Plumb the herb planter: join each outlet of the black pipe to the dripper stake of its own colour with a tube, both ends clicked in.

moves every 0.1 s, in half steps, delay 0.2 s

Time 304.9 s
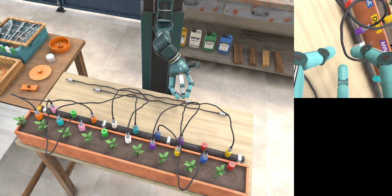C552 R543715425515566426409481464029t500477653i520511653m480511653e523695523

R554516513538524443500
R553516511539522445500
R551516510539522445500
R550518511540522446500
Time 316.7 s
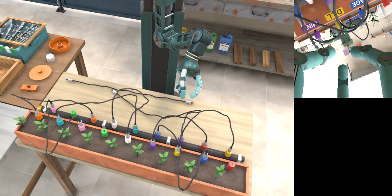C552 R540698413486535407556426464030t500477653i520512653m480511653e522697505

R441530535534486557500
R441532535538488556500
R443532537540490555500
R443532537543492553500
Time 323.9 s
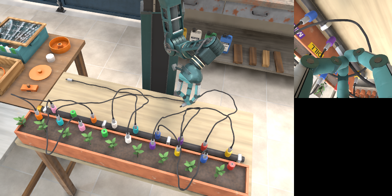C552 R545705408493589455598515515000t500502643i510506651m490506651e535693485

R567476387493520453500
R564480384496524451500t500523479i458476448m541476449
R560482382500528448500
R554484384503530446500t500490509i504502503m496502503
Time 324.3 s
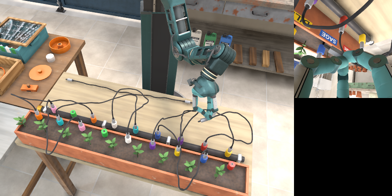C552 R562700384516584449598483503000t500501644i508505650m492505650e543684467

R547490392504534445500
R539496400506536446500t500491508i503502502
R527506421505534452500t500497504
R515510449504526465500t500504501
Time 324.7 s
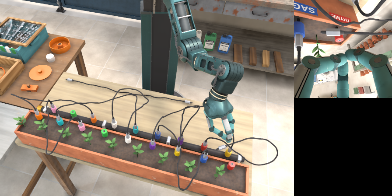C552 R574697359535575444582447481004t500495651i511506653m489507653e545669448

R505508479503514483500t500507496i489494494m510494494
R499502496t500523483i468482475m531482475
Rt500535468i457475452m543475453
R500500500t500537467i458476450m542476451
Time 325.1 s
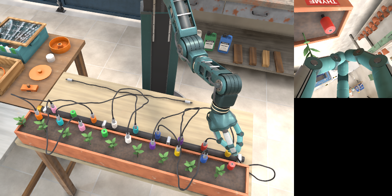C552 R577698350541568439566432468000t500496652i509505651m491505651e544661440

Rt500532473i464479461m536479462
Rt500527478i469482469m530482470
Rt500521484i475486478m524486479
Rt500515489i482489485m518490486
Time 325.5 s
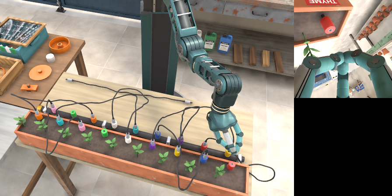C552 R577697350541568439566432468000t500496651i506504650m494503650e544661440

Rt500509493i489494491m510494492
Rt500503498i497498498m502499498
R501500502t500489501i508505503m492505503
R521504515503506490500t500483501i512507503m488507503
R547508530506512478500t500480501i516509502m484509502
R567512548510516470500t500485501i513508501m487508501
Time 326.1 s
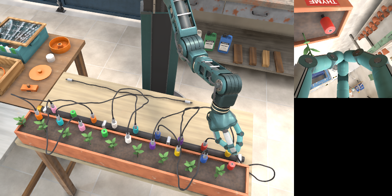C552 R577697350541568439565431468007t500489651i510506651m489506651e544661440

R577514558515518467500m492504500
R573516563518518467500t500498500i503502500m497502500
R563516563519516471500m500500501
R551514557517514475500t500501500i499499500m501499500
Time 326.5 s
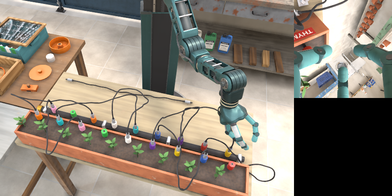C552 R592700361548563439543422454041t500471652i525514653m475514652e547666445

R538510546514510482500t500501500
R521506529509506489500
R507502510i499499500
Rt500501500
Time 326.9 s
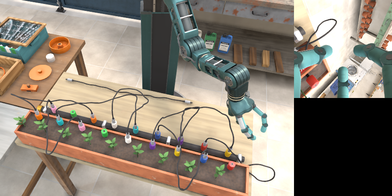C552 R603703372552562441526423442040t500472652i524514653m476514653e549671452

Rm501499500
hold
R505496489502512496500
R510494476503526488500i499500500
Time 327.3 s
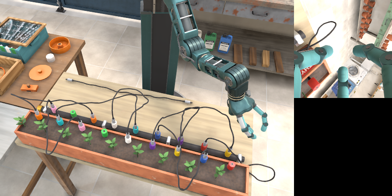C552 R603703372553561441524423441038t500473652i524514653m476514652e549672453

R511494465506540481500
R512498462509548479500
R512498462511552477500
R511498465513556473500
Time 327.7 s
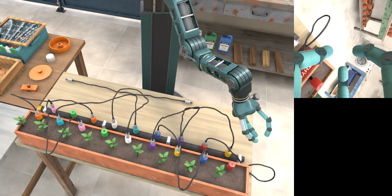C552 R605702366544559432503423436037t500473652i523513653m477513652e550670451

R510500470516556471500
R510504476518556470500
R510508483519556469500
R511508487522554469500
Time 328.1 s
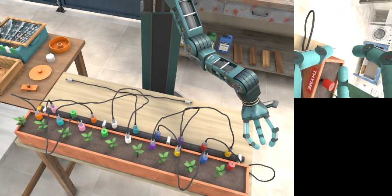C552 R607702358526559424461434436037t500473652i523513653m477513652e553666449

R510510493524550468500
R512510499525548470500
R512514503524544472500
R515510504521540475500
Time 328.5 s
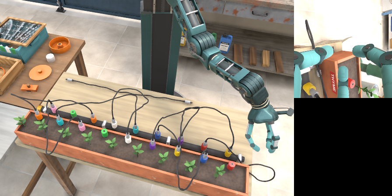C552 R609704356510567427424458450037t500473652i523513653m477513652e556662447

R512510506518532480500
R511506505514524482500
R505504504509514489500
hold
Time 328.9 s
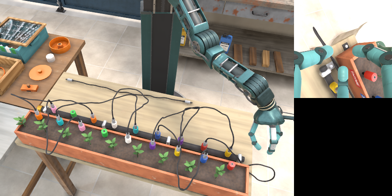C552 R611707357504577436407479469037t500473652i523513653m477513652e558659445

hold
R500500500
R500506500e500508500
R500520500e500522500
R500536500e500536500
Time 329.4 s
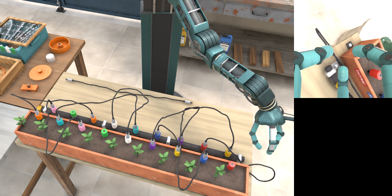C552 R612707358504578438406483472037t500473652i523513653m477513652e559659445

R500548500e500542500
R500552500e500544500
R500548500e500542500
R500542500e500542500
